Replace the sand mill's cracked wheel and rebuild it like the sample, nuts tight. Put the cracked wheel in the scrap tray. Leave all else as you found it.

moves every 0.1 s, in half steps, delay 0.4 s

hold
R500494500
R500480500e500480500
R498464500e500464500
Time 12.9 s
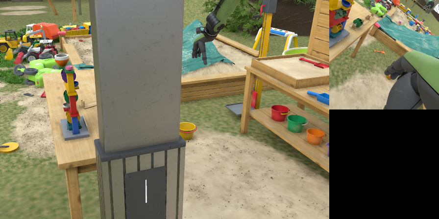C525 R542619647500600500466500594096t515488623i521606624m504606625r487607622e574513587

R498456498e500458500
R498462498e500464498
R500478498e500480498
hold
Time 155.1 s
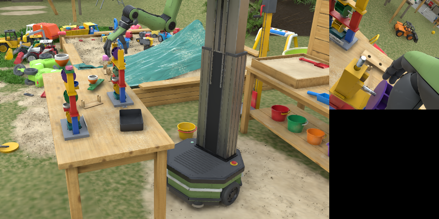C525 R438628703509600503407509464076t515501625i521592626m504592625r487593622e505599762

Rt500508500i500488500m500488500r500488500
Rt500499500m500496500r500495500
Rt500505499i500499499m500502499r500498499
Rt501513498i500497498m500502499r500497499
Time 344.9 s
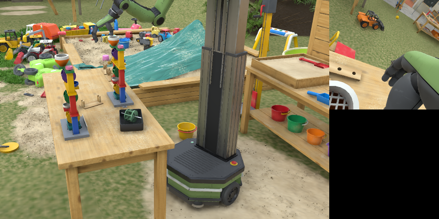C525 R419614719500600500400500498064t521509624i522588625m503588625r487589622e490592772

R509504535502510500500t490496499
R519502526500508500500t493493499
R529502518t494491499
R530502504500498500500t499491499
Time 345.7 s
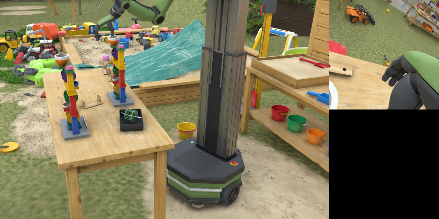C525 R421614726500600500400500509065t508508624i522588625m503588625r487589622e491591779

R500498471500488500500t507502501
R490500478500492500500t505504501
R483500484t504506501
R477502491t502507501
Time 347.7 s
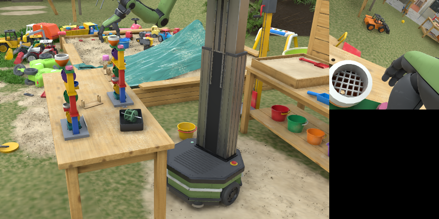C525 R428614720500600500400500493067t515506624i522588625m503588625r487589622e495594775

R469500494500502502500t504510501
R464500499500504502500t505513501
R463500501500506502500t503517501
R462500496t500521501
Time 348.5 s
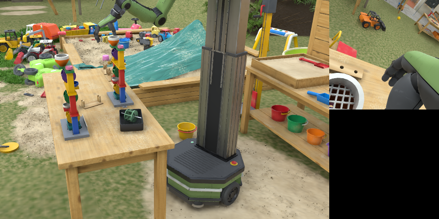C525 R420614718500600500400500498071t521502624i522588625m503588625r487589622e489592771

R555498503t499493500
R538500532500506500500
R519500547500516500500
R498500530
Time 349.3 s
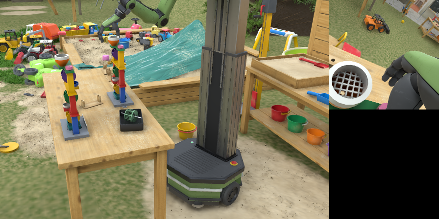C525 R427614720500600500400500494067t515506624i522588625m503588625r487589622e495594776

R469500494500502502500t504511501
R469500500500504500500t500512500
R471500504500506500500t498515500
R471502502t495512500
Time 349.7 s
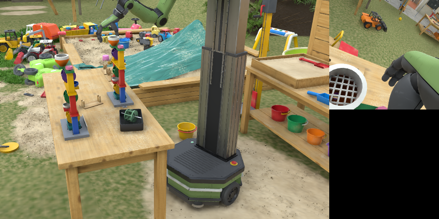C525 R424614718500600500400500495075t515498624i522588625m503588625r487589622e492593773

R479502492500498500500t494507500
R505498476500488500500t498498500
R533498468500482502500t499494500
R551500482500484502500t500494500
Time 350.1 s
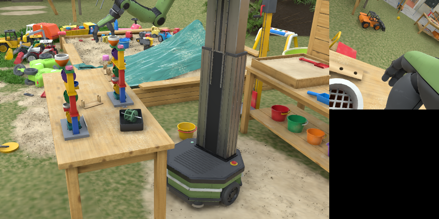C525 R418614718500600500400500498065t518508624i522588625m503588625r487589622e489592771

R554500507500492500500
R544500533500506500500
R528500551500516500500
R512498551500520500500
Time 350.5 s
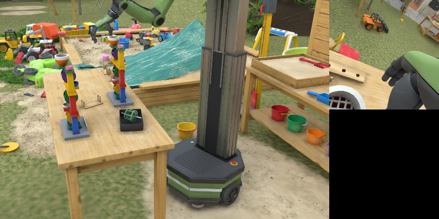C525 R419614714500600500400500491064t515509624i522588625m503588625r487589622e490593768

R502498539500518500500
R498498522500512498500
R498500508
hold
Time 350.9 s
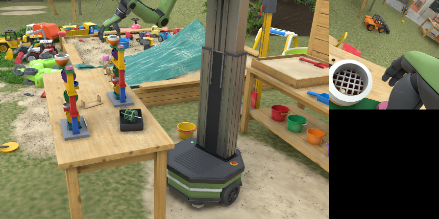C525 R429614721500600500400500495067t515506624i522588625m503588625r487589622e496594778

R500500500500500500500
R500500500500498500500t500505500i499495500m501496500r500497500
R502500498502494500500t500513500i499487500m501488500r500489500
R505500495506488501500t500513500i500487500m500488500r500489500
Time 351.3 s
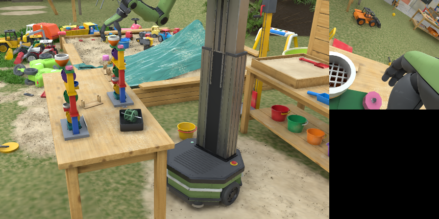C525 R428614725500600500400500502067t515506624i522588625m503588625r487589622e495593780

R508500491508480500500t500511500i500488500m500488500r500488499
R508500489512476500500t500509500i500488500m500488500r500488499
R506500489514472503500t501497500i500489500m500488500r500488500
R507500487514470503500t501498500i500497500m500498500r500493500
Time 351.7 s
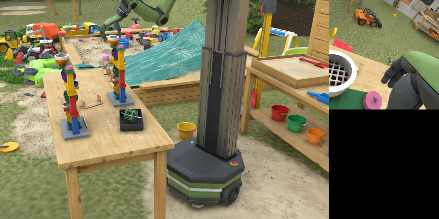C525 R429614725500600502400500498046t515516624i521577625m504578625r487580622e495593780

R509500487514470503500t502506499i500500499m500502499
R509498487514470503500t502523495i500492497m500497498r500496500
R508498489513472505500t503532491i499485495m500491497
R504498489511476504500t503530490
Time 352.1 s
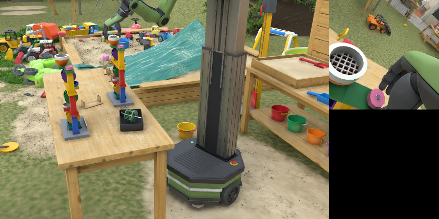C525 R430614723497599511402499479032t515518624i521565625m504565626r487566622e497594779

R502498488507482504500i500483495m500494499r500497500
R502496488505486503500t504527490i500481494m500496499r500497500
hold
R500498490
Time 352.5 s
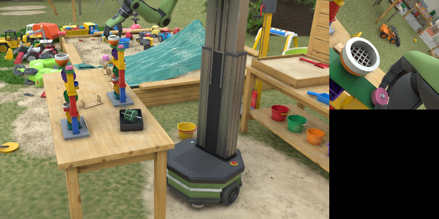C525 R432614722492598519408500460020t514527623i520565625m504561623r487563622e498595777

Rm501496498
hold
hold
hold
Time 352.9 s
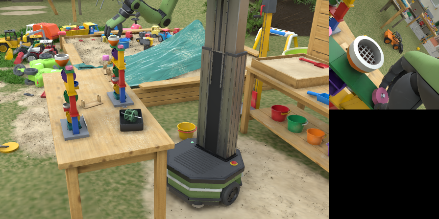C525 R432614722489597522411500454020t514527624i520565625m504560624r487560622e499595777

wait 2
R500496490496508497500
R500496492491516496500
R498496491487524495500
R497496493485528495500
R497496493483530494500
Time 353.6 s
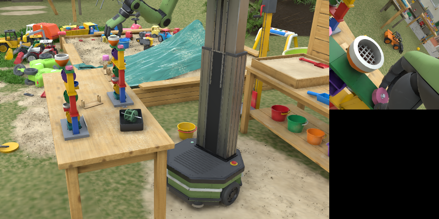C525 R432614722489597521411500455020t514527624i520565625m504560624r487560622e499595777

R497496493482532496500
R497496495480532496500t509528490
R497496495480532498500
R497494495480532498500t512528490
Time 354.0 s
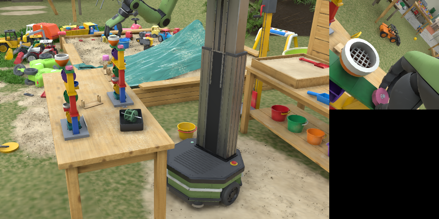C525 R432614722496599514405500470020t511527623i520564625m504560623r487560622e498595777

R496494497480532500500
R496496497477532501500t514528490
R496496499477530501500
R496496499481524502500t515528490
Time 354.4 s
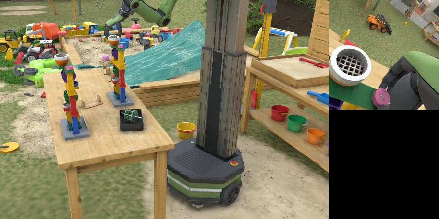C525 R432614722500600502400500491019t508528623i521564625m504561623r487560622e497594778

R496496499483520503500
Rt516528490m500494498
hold
Rt517528489
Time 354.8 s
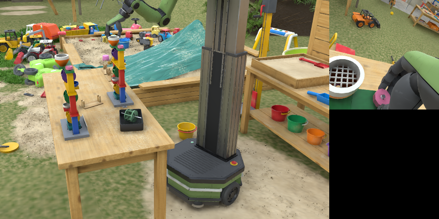C525 R432614722499599487401501512019t509528623i521563625m504561623r487560622e498594781

hold
R498500498500500500500
Rt517528489
hold
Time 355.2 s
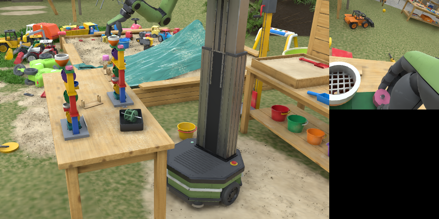C525 R432614722497598483402501517019t509528623i521563625m504561623r487560622e499594782

hold
Rt512524492i499485495m500496499
Rt505510497i500493498m500498499
Rt499500500i500501500m500501500
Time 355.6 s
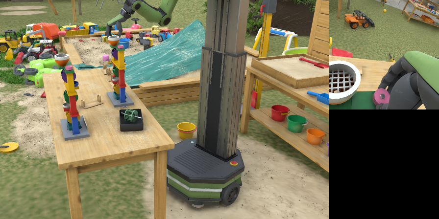C525 R432614722498599483401500516019t513528623i521564625m504561623r487560622e499594782

Rt499498500i500502500m500502500r500502500
R498500498t500498500i500503500m500503500r500504500
Rt501497500i500504500m500504500r500505500
Rt502494500i500506500m500509501r500512500
Ri500505500
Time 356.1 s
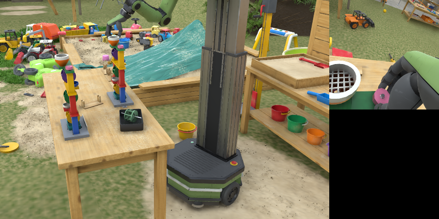C525 R432614722498599483401500517022t513526624i521565625m504562623r487560622e499594782

Rt501498500
Rm500503501
Rt501501501i500501500
hold
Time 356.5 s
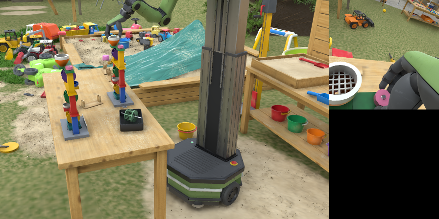C525 R432614722497598483401501517033t514521624i521570625m504569624r487569622e499594782

hold
hold
R498498498502496500500
R499496496506490501500
R501496494512480502500
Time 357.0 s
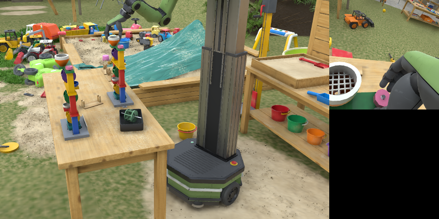C525 R432614722497598483402501517037t515520625i521573625m504573625r487574622e499594782

R503500495518474502500
R503502495520470502500
R503502495520468502500
R503500496520468504500
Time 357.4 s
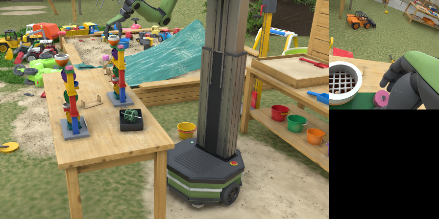C525 R432614722498599487401499510037t515521625i521573625m504573625r487574622e498594782

R501500496522468504500
R501500496522468502500
R501500496522468502500
R501500496520470504500
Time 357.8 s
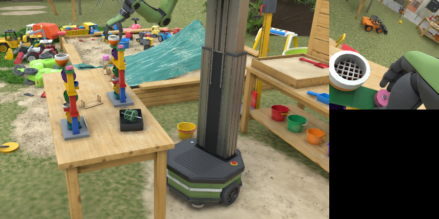C525 R432614721498600499400498491037t515521625i521573625m504573625r487574622e498595780

R501500496516472503500
R501500496514478503500
R500498498510484502500
hold
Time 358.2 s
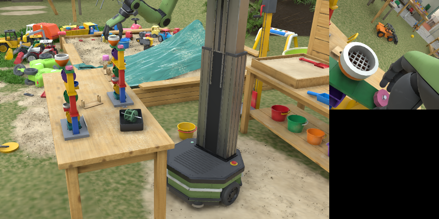C525 R432614721493599515406499465037t515521625i521573625m504573625r487574622e498595778

hold
hold
R500500500t500509500i500492500m500492500r500491500
Rt500512500i500489500m500488500r500488500
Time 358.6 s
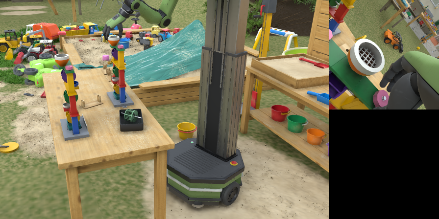C525 R432614721489597521411500454037t515521625i521573625m504573625r487574622e499595777

Rt500508500i500492500m500492500r500492500
Rt501507497i500501499m500503499r501500500
Rt502517494i499497498m500502499r500503500
Rt503528489i499490495m500498497
Rt503529489i499489496m500495498
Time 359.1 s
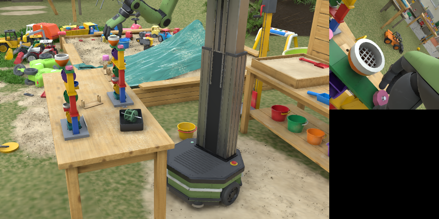C525 R432614721489597521411500454025t515525625i521565625m504564625r487564622e499595777

Rt503530489i500486496m500494498r500498500
Rr500497500
hold
hold
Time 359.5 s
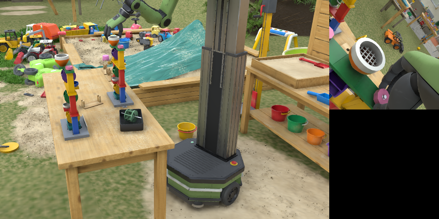C525 R433614721490597521411501455022t515528624i521565624m504565623r487566622e499595777

R493498496496508499500
R493498496493516496500
R492498498489522496500
R492498500485528495500
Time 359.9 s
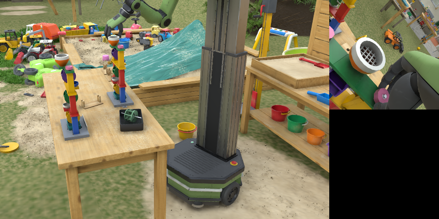C525 R433614721490597521411501455021t515528624i522565624m504564624r487564622e499595777

R492498500482530496500
R492498500482532496500
R491498502482532496500
R491498502482532496500
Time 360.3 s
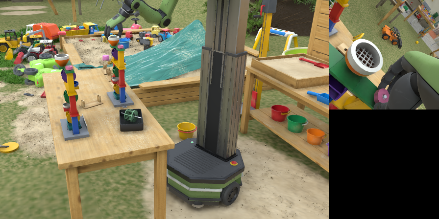C525 R432614721495598516406501465021t515528624i522564624m504564624r487563622e498595777

R493498505480532498500
R493498505480532500500t510529489i498489496m501494498
R493496507479530502500
R494496507479528502500
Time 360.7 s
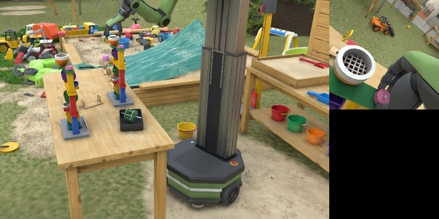C525 R432614721500600505401501486020t511528624i522563624m504565624r487563622e497595777

R494498507481524502500t512529489
R495498505483520503500
hold
R495498503496506501500t513529489
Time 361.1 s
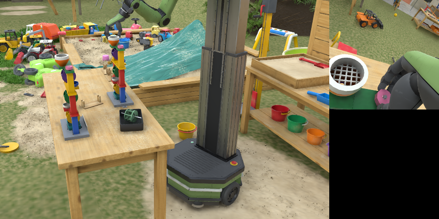C525 R432614721500600491400500507020t510528623i522562624m504565624r487563622e498594780

R493498503
hold
R498500502500500500500
hold
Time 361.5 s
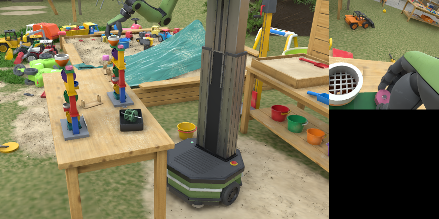C525 R432614721497598482402500517020t511529624i522563624m504565624r487563622e499594782

R498500502
hold
Rt509525491i498489496
Rt504511497i499495498m500497499
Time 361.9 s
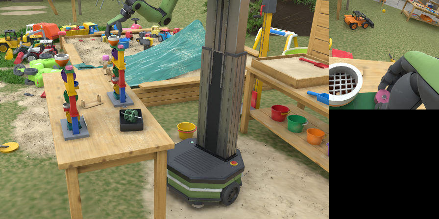C525 R432614721497598482401500517020t514529624i522563624m504566624r487563622e499594782

Rt500499500i500501500m500501500
Rt500498500i500502500m500502500r500502500
Rt501497500i500503500m500503500r500504500
Rt501497500i500504500m500504500r500505500
R500500500t501494500i500506501m500505501r500509500
Rt501495500m500503501r500507500
Rt501497500i499504500r500504500
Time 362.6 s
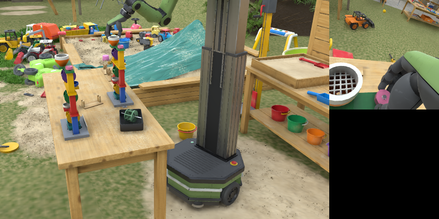C525 R432614721497598482402500517025t513526624i522565625m504567624r487564622e499594782

Ri499502500m500501501
hold
hold
R498498500504496501500t500501500
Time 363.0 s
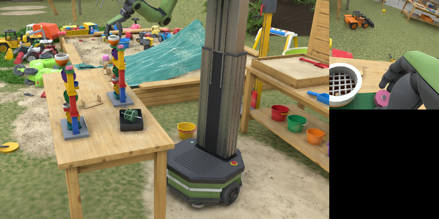C525 R432614722497598482402501518037t515520624i522572625m504572625r487574622e499594782

R496498499508490500500
R498498498514482501500
R501500496518476500500
R501500494520472500500
R501500494520472500500
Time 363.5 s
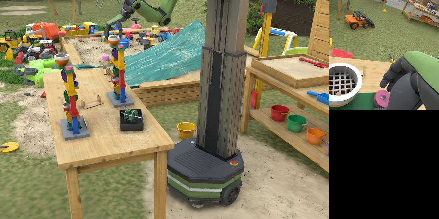C525 R431614722498599484401500515037t515521624i521573625m504573625r487574622e498594782

R501500496518474500500
R499500496516476499500
R499500496512480500500
R500500498510486500500
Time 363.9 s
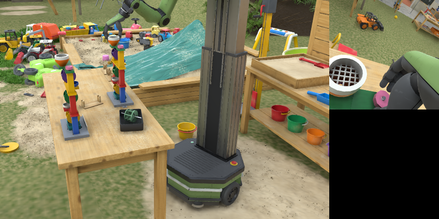C525 R432614721499600498400499496037t515521624i521573625m504573625r487574622e498594779

R500500500506492501500
hold
R500500498500500500500
hold
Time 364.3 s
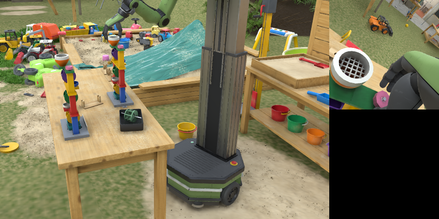C525 R431614721499600508402500482037t515521624i521573625m504573625r487574622e497595777

Rt500503500i500496500m500496500r500495500
Rt500511500i500488500m500488500r500488500
hold
Rt501505499i500500499m500501499r500498500
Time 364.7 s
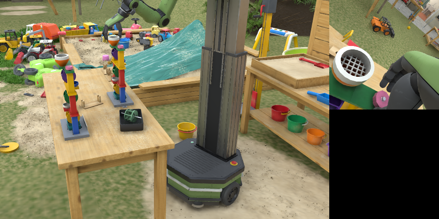C525 R431614721499600508402501480037t515521624i521573625m504573625r487574622e497595776

R498500500t501514496i500499498m500503499
Rt502525491i499492496m500499497
Rt503528490i499489496m500496498
Rt502530489i499487496m500492498r500499500
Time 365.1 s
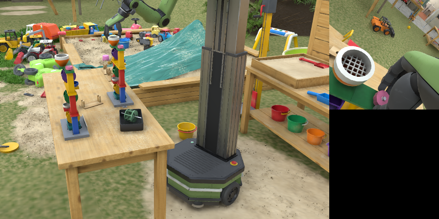C525 R432613721499600508402501480024t515525625i521564625m504564625r487563622e497595776

Rt502528490i500486496r500496500
hold
Rt502529489
hold
